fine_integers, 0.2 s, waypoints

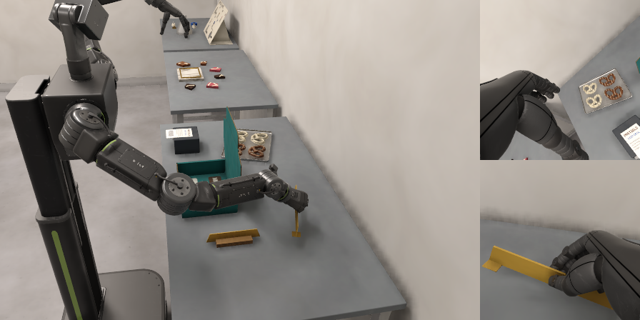R 715 -204 84, 15 48 -87, 96 -30 0, 0, tips 12 34 104, 20 44 105, 6 45 105, -9 35 47, -18 35 43. L 347 397 510, 0 0 -100, -100 0 0, 81, tips 13 10 103, 18 -89 104, 3 -90 105, -11 -90 102, -24 -88 86. Base. Camera 322 -1228 945, 16 83 -54, 99 -17 3
71498,-20437,8370,-22274,-16403,-5962,0,1248,3371,10411,2019,4441,10489,561,4467,10520,-857,3528,4694,-1839,3523,4290,34717,39691,50958,22188,-22195,3,8060,1266,1035,10330,1773,-8902,10426,335,-8951,10526,-1052,-9012,10209,-2361,-8791,8572,0,0,0

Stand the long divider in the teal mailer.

66456,-23224,9525,-22000,-17190,-5260,0,1347,4378,10063,1894,3959,10293,500,3950,10275,-861,3585,4679,-1806,3530,4301,34785,39698,50937,22186,-22192,11,8060,1266,1034,10330,1773,-8902,10426,335,-8951,10526,-1052,-9013,10209,-2361,-8791,8572,0,-1,3
